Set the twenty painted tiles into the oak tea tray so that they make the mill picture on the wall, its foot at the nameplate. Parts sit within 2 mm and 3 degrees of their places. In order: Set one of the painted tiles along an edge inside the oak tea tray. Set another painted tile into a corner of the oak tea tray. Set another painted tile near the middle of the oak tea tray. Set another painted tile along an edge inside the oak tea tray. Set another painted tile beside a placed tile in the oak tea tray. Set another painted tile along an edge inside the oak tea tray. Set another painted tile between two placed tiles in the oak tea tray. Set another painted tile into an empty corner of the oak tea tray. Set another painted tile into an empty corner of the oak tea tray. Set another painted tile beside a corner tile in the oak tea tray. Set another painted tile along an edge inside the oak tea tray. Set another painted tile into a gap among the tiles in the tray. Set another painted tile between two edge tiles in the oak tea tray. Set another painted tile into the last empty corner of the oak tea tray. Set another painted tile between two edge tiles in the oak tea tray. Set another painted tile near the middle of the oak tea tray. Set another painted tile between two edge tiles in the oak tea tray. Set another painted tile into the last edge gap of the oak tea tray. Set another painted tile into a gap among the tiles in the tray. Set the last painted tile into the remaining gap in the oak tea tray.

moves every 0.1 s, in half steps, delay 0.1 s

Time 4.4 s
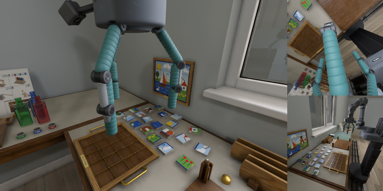C521 R494528308501600500561500421128e494429255

hold
B500503500
B500510501
B500519502
B500529504
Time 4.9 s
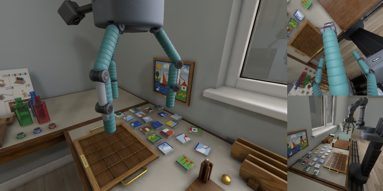C521 R492528310500600500561500421128e493429256

B500538505
B501547506
B501553506
B501559507
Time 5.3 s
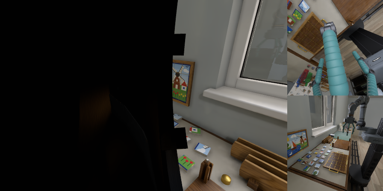C521 R480528325501600500562500422128e483429269

B502563507
B502567508
B502569508
B503568508
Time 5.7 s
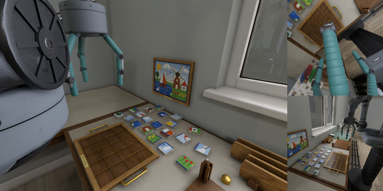C521 R461528348501600500564500423128e466429292

B504567508
B504565508
B503561507
B503556507
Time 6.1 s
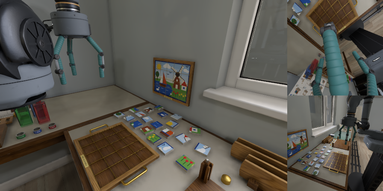C521 R441528372501600500566499425128e447429317

B504549506
B504542505
B503534504
B501519503
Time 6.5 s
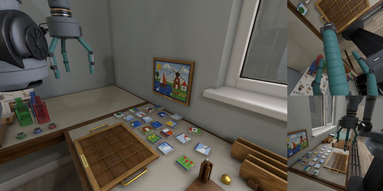C521 R427529390501600500567499426128e433429335

hold
B500498501
hold
hold
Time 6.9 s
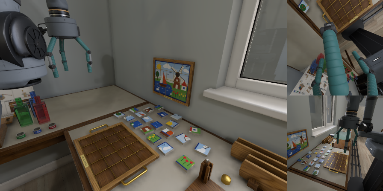C521 R425528391501600500568500426128e430429339

hold
hold
hold
hold
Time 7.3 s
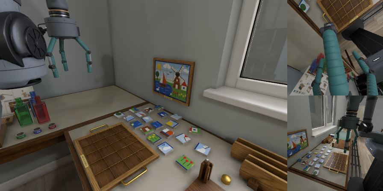C521 R424528392501600500568500426128e430429339

hold
hold
hold
R502510499500500500460
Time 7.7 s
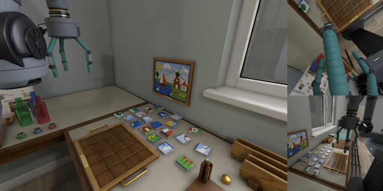C521 R424528392501600500568500426128e430429339

R504520502500500500460
R513522511501496497460
R531518521501492497460
R552512537502488496460
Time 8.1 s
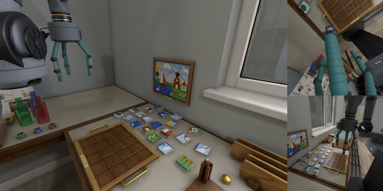C521 R426532393502600500569499428110e430429341

R571508549503484494464
R586504559504480491500
R594500565506478490500
R598498568506478490500
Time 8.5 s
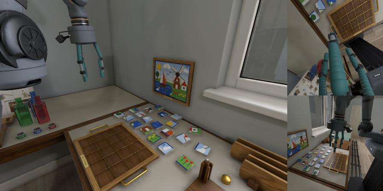C521 R440534402505600502577497436079e434432349

R601498568506478490500
R599506569506478490500
R597514570507476489500
R589526564508478490500
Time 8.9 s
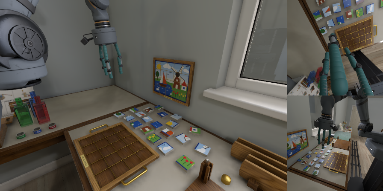C521 R464534419512599506587493451070e441438359

R578536554508482490500
R558542540507486491500
R538544529504490495500
R519540517503496498500
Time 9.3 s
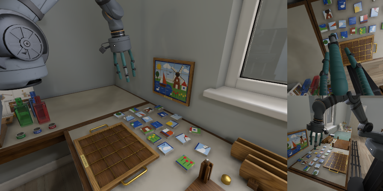C521 R478541428515598511592490461070e448446368

R507532508
R499518503
R498506501
hold
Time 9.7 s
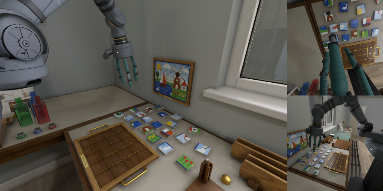C521 R481548430516598513592490463070e451450371

hold
R499502498
R499510498e501512497
R500522500e501526497
R501534502e501536497
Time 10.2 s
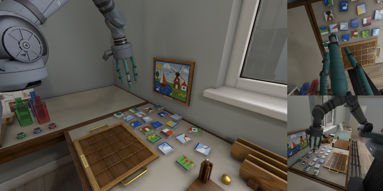C521 R480550430516598513592490463070e451451371

R501544502e500540500
R500552500e501544502
R500550500e501544502
R500544500e500542500
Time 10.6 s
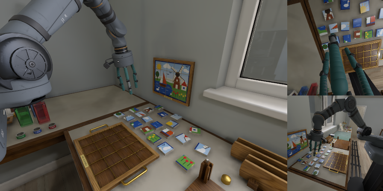C521 R481559430516598513592490463070e451460371

R500540500e499540498
R498540501e499540498
R498538501e499540498
R500540500e499540498
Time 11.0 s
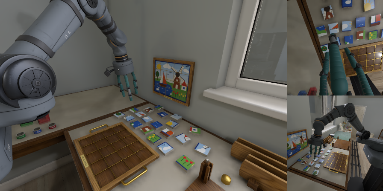C521 R480569430516598513592490463070e451469371

R500542500e499542498
R500546500e500544500
R500544500e499542498
R500542500e499542498
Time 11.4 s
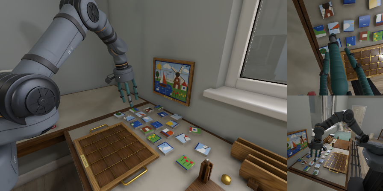C521 R480579430516598513592490463070e451478371

R500542500e499542498
R500542500e499544498
R500544500e501544497
R500542500e499542498
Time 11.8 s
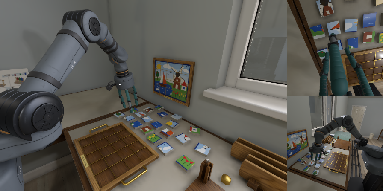C521 R480588430516598513592490463070e451488371

R500534500e498538497
R500520500e499528494
R500508500
hold
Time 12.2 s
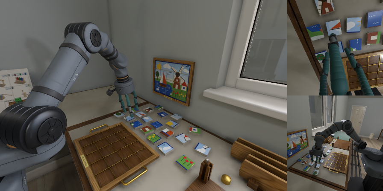C521 R480594430516598513592490463070e451496371

hold
hold
hold
R502510499502494499500
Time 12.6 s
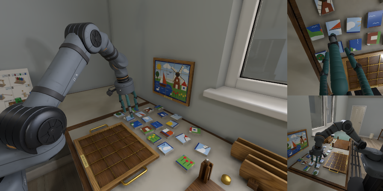C521 R480594430516598513592490463070e451496371

R503518498502488499500
R503524498
R501528497500496500500
R499524498
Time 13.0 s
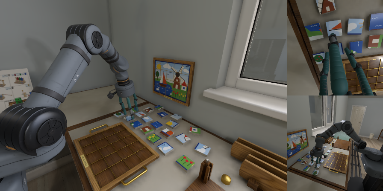C521 R481598430516598514594490468070e452497371

R499518498500500500487
R500510500
R501504502
hold
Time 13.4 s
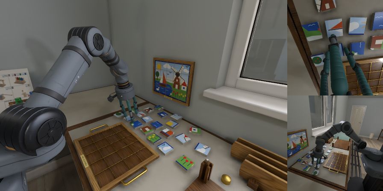C521 R481601430516598514594490468062e452499372

hold
hold
R500480500
R500460496500498500500
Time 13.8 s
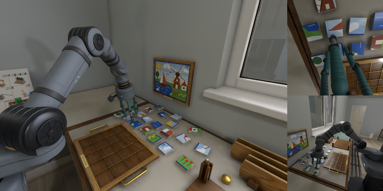C521 R481601430515598514594490468061e452499372

R503454485500488500500
R506464471501478497500
R508474451502462499500
R509480432502448499500
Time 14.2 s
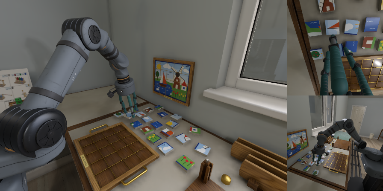C521 R482592425515597517597488480061e452493366

R512488414502436499500
R515494403503428501500
R514498399503426501500
R513500397503424501500
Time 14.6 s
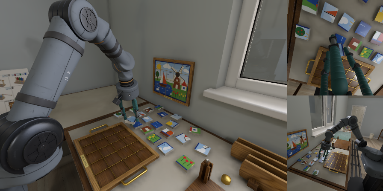C521 R484590407506597524595487528061e456487348

R512500395503424501500
R512502398504426502500
R510506403502432503500
R510506415501438502500
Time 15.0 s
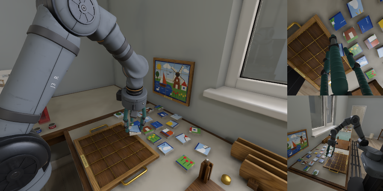C521 R487590384492596526567486573061e462485329

R510508434500454500500
R507508456500470500500
R503508477500484500500
R502506492
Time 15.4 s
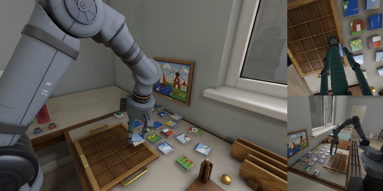C521 R488592372484596523542485590061e466486322

R499504498498498501500
hold
hold
hold
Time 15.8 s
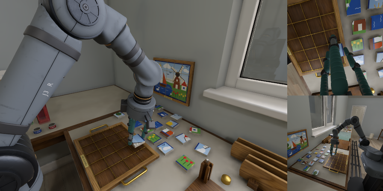C521 R488593371483596523540486590061e467486322

R499512498
R498524497
R498526497
R499520498
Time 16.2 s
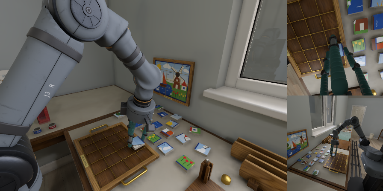C521 R488596371483596522540486590061e468487322

R502512499
R502506496500500500510
R502502496500500500509
hold
